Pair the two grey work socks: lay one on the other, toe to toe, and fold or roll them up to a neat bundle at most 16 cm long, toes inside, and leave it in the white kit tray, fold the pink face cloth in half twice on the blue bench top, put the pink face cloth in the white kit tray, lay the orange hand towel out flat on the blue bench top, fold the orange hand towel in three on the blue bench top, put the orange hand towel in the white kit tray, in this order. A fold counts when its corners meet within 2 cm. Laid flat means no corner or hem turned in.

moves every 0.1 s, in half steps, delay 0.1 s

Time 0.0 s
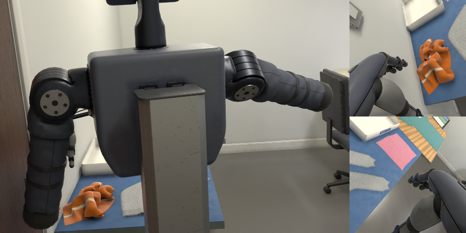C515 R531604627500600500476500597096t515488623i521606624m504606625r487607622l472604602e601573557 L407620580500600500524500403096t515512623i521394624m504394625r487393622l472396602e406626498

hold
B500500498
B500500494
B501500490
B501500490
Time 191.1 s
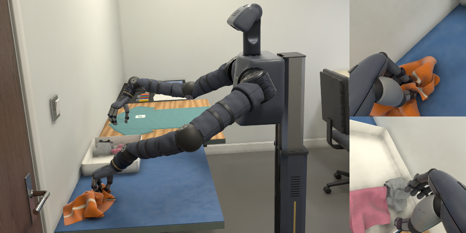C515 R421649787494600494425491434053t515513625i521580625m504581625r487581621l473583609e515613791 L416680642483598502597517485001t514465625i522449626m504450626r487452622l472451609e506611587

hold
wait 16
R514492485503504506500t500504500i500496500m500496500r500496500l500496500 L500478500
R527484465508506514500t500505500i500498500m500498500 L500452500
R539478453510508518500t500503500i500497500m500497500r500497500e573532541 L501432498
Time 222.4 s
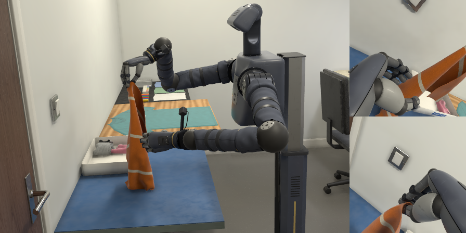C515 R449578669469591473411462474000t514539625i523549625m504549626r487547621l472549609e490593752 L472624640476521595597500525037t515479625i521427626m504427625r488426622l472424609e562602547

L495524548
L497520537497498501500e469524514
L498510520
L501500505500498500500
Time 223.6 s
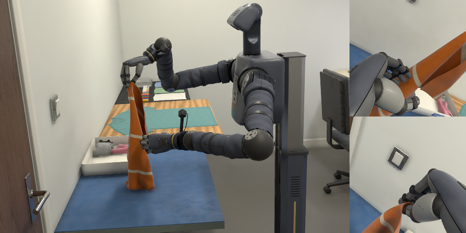C515 R449578669470591473411462474000t514539625i523549625m504549626r487547621l472549609e490593752 L470628649474522594596500527037t515479625i521427626m504427625r488426622l472424609e556607550

L486510501500520500500
L484514500500524500500
L482516499500526500500
L484514500500526500500e481514509
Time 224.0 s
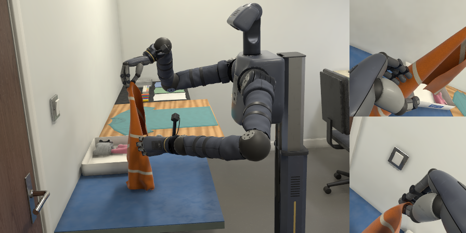C515 R449578669470591473411462474000t514539625i523549625m504549626r487547621l472549609e490593752 L467631650491522597600500509037t515479625i521427626m504427625r488426622l472424609e553608551

L486510501500522500500e484520511
L488508500498516499500e489518510
L496504500e493510508
L500502500e499504502
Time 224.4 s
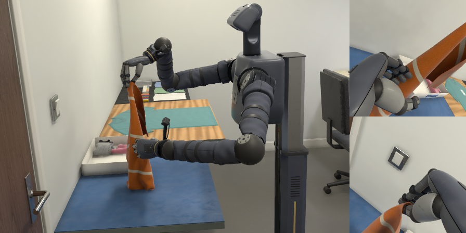C515 R449578669470591473411462474000t514539625i523549625m504549626r487547621l472549609e490593752 L465633650503523597600499497037t515479625i521427626m504427625r488426622l472424609e550612553

hold
hold
hold
hold
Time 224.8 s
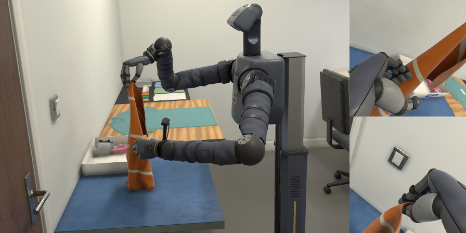C515 R449578669470591473411462474000t514539625i523549625m504549626r487547621l472549609e490593752 L465633650503523597600499497037t515479625i521427626m504427625r488426622l472424609e550612553

hold
hold
hold
L507496509499492502500
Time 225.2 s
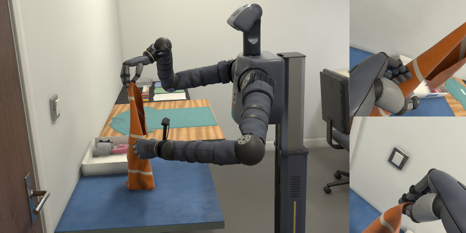C515 R449578669470591473411462474000t514539625i523549625m504549626r487547621l472549609e490593752 L465633650503523597600499497037t515479625i521427626m504427625r488426622l472424609e550612553

L513490517499484502500
L518484529502476501500
L518482533502472501500
L510486538500478500500
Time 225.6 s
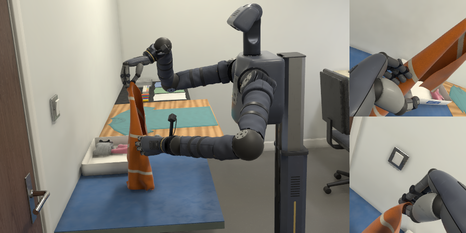C515 R449578669469591473411462474000t514539625i523549625m504549626r487547621l472549609e490593752 L468630655486522597599501514037t515479625i521427626m504427625r488426622l472424609e547605552

L500494539498486499500
L494498543500490500500e456506520
L493498540500494500500
L498498524
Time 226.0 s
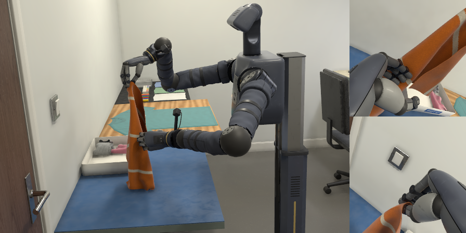C515 R449578669470591473411462474000t514539625i523549625m504549626r487547621l472549609e490593752 L467629664478522595597501522037t515479625i521427626m504427625r488426622l472424609e538605555

L500498507
L500498500
hold
hold
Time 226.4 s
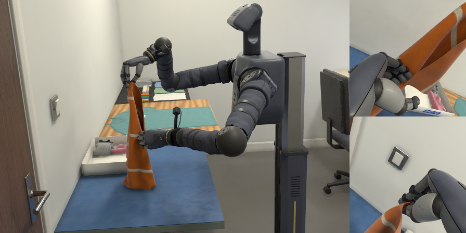C515 R449578669470591473411462474000t514539625i523549625m504549626r487547621l472549609e490593752 L467629665478523595597500522037t515479625i521427626m504427625r488426622l472424609e537605556

hold
L498500508500498500500
L496500514
L496502519
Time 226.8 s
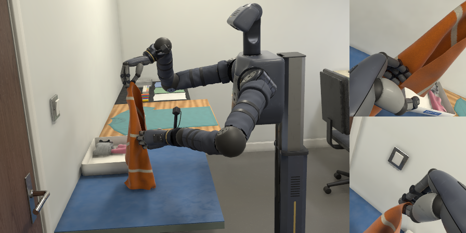C515 R449578669470591473411462474000t514539625i523549625m504549626r487547621l472549609e490593752 L466629666477523595597500523037t515479625i521427626m504427625r488426622l472424609e535606557

L497502517
L498502511
hold
hold
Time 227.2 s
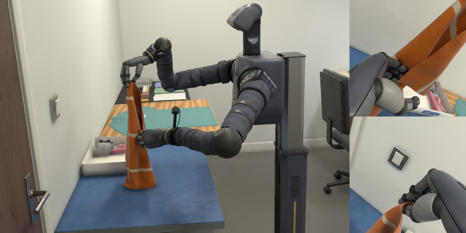C515 R449578669470591473411462474000t514539625i523549625m504549626r487547621l472549609e490593752 L466630669477523595597500523037t515479625i521427626m504427625r488426622l472424609e533607558

hold
hold
hold
hold
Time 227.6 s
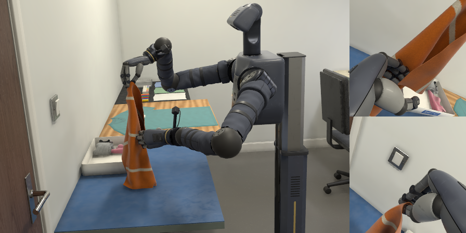C515 R449578669470591473411462474000t514539625i523549625m504549626r487547621l472549609e490593752 L466630669477523595597500523037t515479625i521427626m504427625r488426622l472424609e533607558

hold
hold
hold
hold
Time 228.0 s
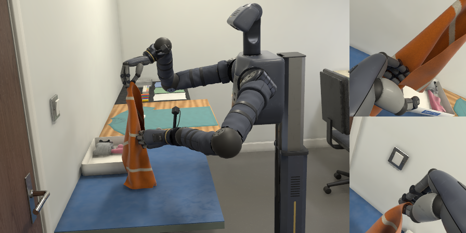C515 R449578669470591473411462474000t514539625i523549625m504549626r487547621l472549609e490593752 L466630669477523595597500523037t515479625i521427626m504427625r488426622l472424609e533607558

hold
hold
hold
hold
